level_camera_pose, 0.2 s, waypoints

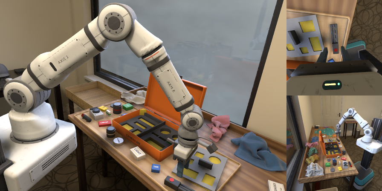R 175 540 582, 0 100 1, -58 1 -82, 44. Camera 645, 2 39 92, 100 -5 0
R544635396500600501442501418044

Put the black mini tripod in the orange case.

R544641395500600500442500418044
